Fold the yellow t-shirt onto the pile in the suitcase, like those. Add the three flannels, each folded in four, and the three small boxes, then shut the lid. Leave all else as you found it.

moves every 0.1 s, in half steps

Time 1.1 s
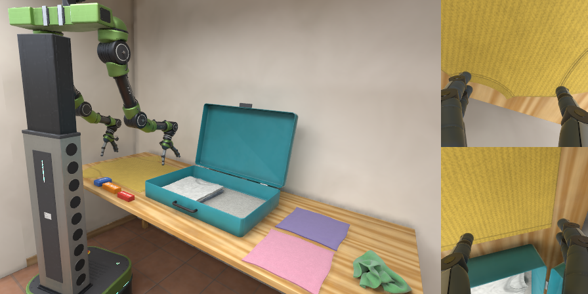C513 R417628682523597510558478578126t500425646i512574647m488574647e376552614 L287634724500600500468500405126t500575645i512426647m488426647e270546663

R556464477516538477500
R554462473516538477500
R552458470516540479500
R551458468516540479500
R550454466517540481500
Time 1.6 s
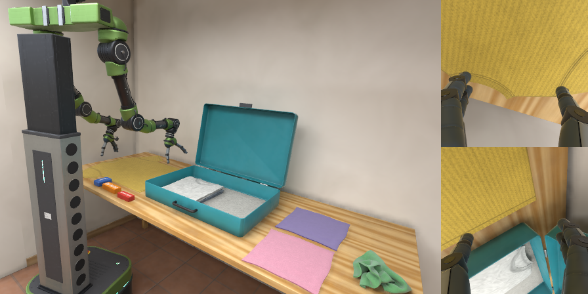C513 R428620677540591512572461558126t500425646i512574647m488574647e374554606 L288634724500600500468500405126t500575645i512426647m488426647e270546663

R547454461517540481500
R544452460518540480500
R542452457517540481500
R538450455518540483500
R537448453518542483500
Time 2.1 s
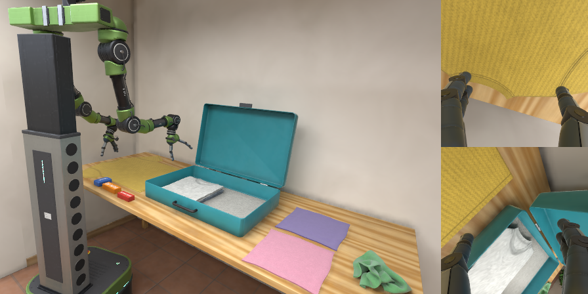C513 R438611669554584509578446532126t500425646i512574647m488574647e372556599 L288634724500600500468500405126t500575645i512426647m488426647e270546663

R535446452519542484500
R536444451519542484500
R542444452519542484500
R553442455517542485500
R561440458517542485500
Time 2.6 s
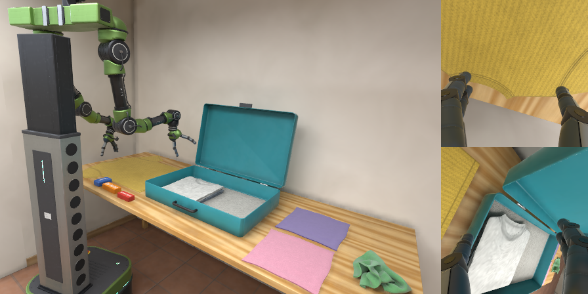C513 R446601660564577502577436502126t500425646i512574647m488574647e369557593 L288634724500600500468500405126t500575645i512426647m488426647e270546663

R570438461518542487500
R575436461518542487500
R576434460516542488500
R574434457516544488500
R573434455516544488500
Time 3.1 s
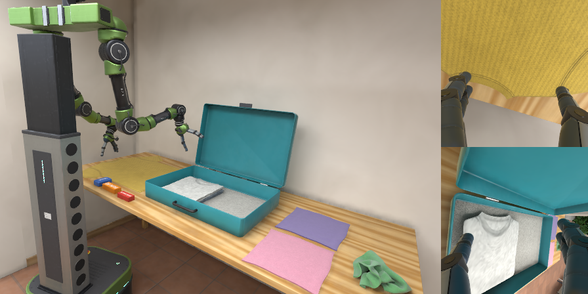C513 R460588652569572492568432473126t500425646i512574647m488574647e372557594 L288634724500600500468500405126t500575645i512426647m488426647e270546663

R570434450518542487500
R569434448518542487500
R566434443518542487500
R563434442518542487500
R561434439519542489500
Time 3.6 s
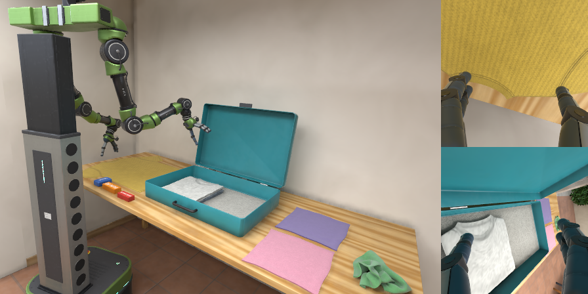C513 R474576642571568480551432447126t500425646i512574647m488574647e378556596 L288634724500600500468500405126t500575645i512426647m488426647e270546663

R558434436519542489500
R556434433519542489500
R552434430520542486500
R550432427520542486500
R547432426520542486500
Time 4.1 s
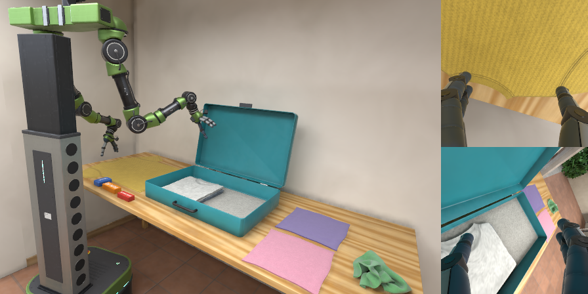C513 R485563629568566469527437427126t500425646i512574647m488574647e384554596 L288634724500600500468500405126t500575645i512426647m488426647e270546663

R543432424520542486500
R541434423520540486500
R537434421520540486500
R533434418522540487500
R531434417522540487500
